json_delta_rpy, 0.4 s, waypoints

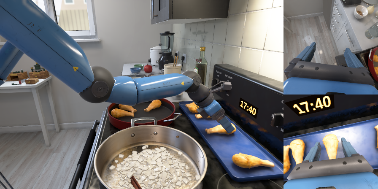R 620 -627 47, 36 -53 -76, -83 -56 0, 67. L 537 212 219, 66 10 -75, 16 -99 0, 94. Base. Camera -43 -671 388, 80 49 -34, 52 -86 -3

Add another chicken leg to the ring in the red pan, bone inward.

{"right": {"position": {"x": 9.1, "y": -13.7, "z": -19.6}, "rotation": {"roll": 0.3, "pitch": 0.4, "yaw": 0.5}}, "left": {"position": {"x": -0.4, "y": 0.4, "z": 0.0}}, "base": {"forward": 0.0, "left": -0.1, "turn_left": 0.0}}
